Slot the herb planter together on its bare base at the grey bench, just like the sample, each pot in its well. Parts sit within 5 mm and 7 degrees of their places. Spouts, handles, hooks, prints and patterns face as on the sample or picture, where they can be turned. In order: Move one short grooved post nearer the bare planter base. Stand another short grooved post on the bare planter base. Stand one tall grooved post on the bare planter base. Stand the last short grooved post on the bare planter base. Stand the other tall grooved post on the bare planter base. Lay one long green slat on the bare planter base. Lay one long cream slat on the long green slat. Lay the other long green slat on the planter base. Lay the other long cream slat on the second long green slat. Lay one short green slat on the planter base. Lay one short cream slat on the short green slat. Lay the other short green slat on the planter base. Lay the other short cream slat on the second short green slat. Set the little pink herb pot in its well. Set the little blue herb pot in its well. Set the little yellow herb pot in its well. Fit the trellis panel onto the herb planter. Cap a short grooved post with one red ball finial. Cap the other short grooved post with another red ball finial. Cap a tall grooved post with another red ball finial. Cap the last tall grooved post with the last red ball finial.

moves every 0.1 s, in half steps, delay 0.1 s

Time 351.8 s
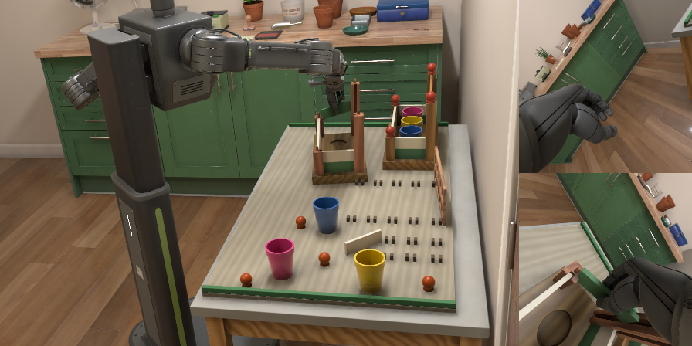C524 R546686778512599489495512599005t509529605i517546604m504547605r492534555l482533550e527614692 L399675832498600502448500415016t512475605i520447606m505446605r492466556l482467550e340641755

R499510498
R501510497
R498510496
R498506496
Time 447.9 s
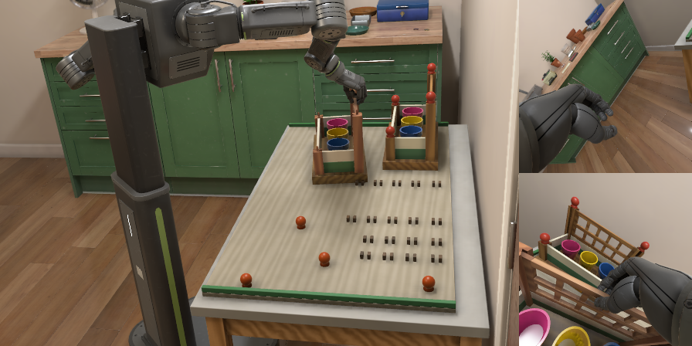C524 R560664740507597525598497483007t512527605i518547605m502548607r492534555l482533550e536582669 L399657832498600502448500415016t512475605i520447606m505446605r492466556l482467550e339623755

Rt501494500i500509500m500508500
Rt501492499i501512500m501511499
Rm502509499
Rt500497499m503505499
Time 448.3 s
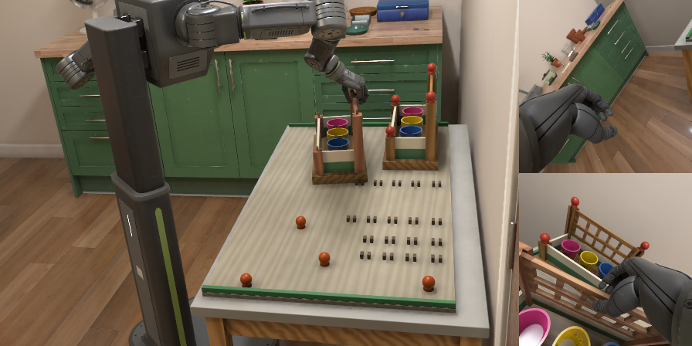C524 R560664740507597525598497483024t513521605i519557605m503557606r492534555l482533550e536582669 L399657832498600502448500415016t512475605i520447606m505446605r492466556l482467550e339623755

Rt500499500
Ri501500500m501500500
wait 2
R499476498t500495500i500505500m500505500
R500452496t500494500i500506500m500506500
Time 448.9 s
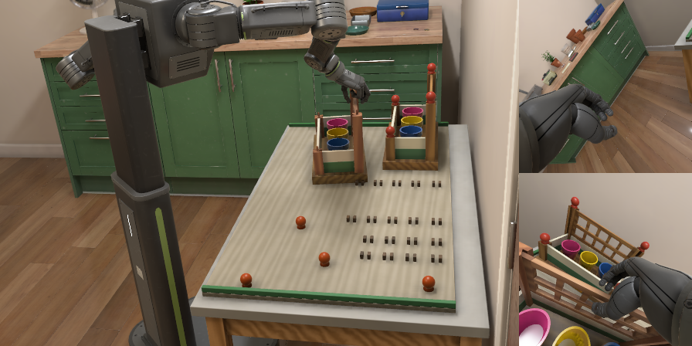C524 R560664740507597525598497483029t513518605i520560606m505560606r492534555l482533550e536581669 L399657832498600502448500415016t512475605i520447606m505446605r492466556l482467550e339624755

R502432481t500495500e503456468
R504430461e502454453
R511446424496500500500e500460425
R514470392494502501500e496472405
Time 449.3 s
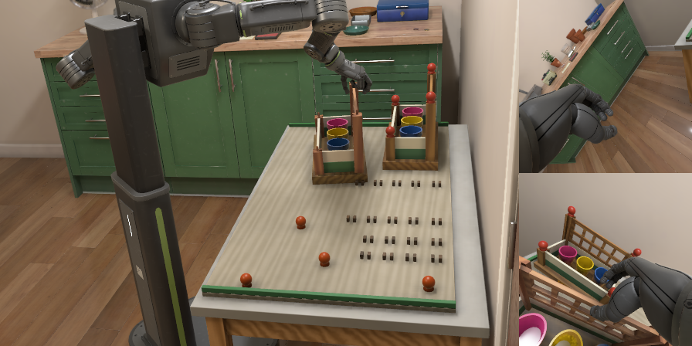C524 R560653736507597525598497483040t512513605i520565606m505566606r492534555l482533550e536574661 L399657832498600502448500415016t512475605i520447606m505446605r492466556l482467550e340622755

R507486371492502502500e489482386
R494492364493502503500e479492379
R477496365493502503500e471498377
R465500367493502503500e460512371
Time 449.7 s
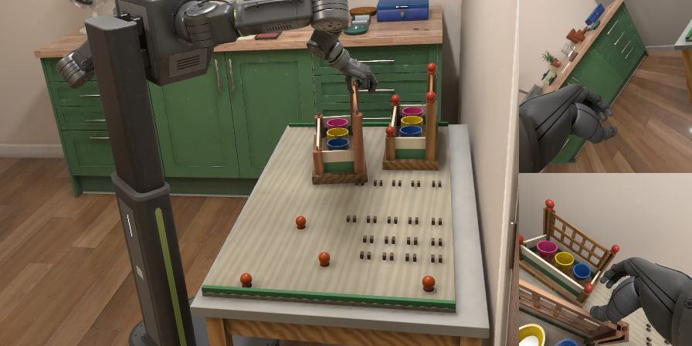C524 R561650717507598521598497482040t512513605i520565606m505566606r492534555l482533550e535572645 L399657832498600502448500415016t512475605i520447606m505446605r492466556l482467550e340623755

R456502368492502502500e448524370
R451508371493502503500e435538369
R446514373493502503500e420546370
R441518377493502503500
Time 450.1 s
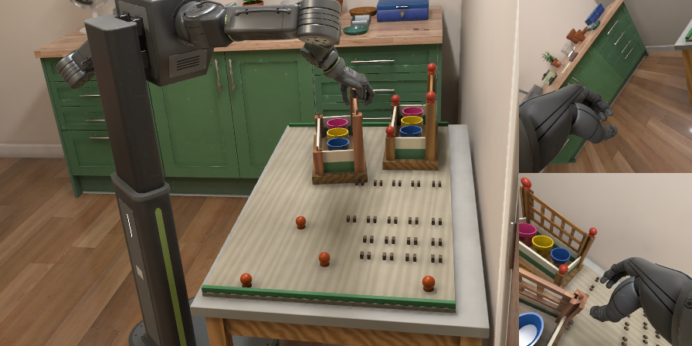C524 R553650691505598517598498481040t512513605i520565606m505566606r492534555l482533550e522577616 L399657832498600502448500415016t512475605i520447606m505446605r492466556l482467550e340623755

R436524380492502502500
R434530385492502502500e396524403
R431540389492502502500e399508421 Le501494497
R429548394493502503500e411490437
